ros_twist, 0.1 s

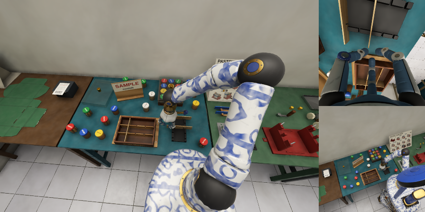R 393 137 86, 2 1 -100, -94 35 -2, 20, tips 0 -18 146, 15 9 147, -16 9 146. Base. Camera 13 157 795, 58 5 -81, 8 -100 0

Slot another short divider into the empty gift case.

twist: {linear: {x: 0.011, y: -0.128, z: -0.009}, angular: {x: 0.01, y: 0.01, z: 0.61}}
gripper: {position: 0.020}
thumb: {thumb_x: 0.000, thumb_y: 0.000, thumb_z: 0.000}
index: {index_x: 0.000, index_y: 0.000, index_z: 0.000}
middle: {middle_x: 0.000, middle_y: 0.000, middle_z: 0.000}
cmd_vel: {linear: {x: 0.000, y: 0.000}, angular: {z: 0.00}}
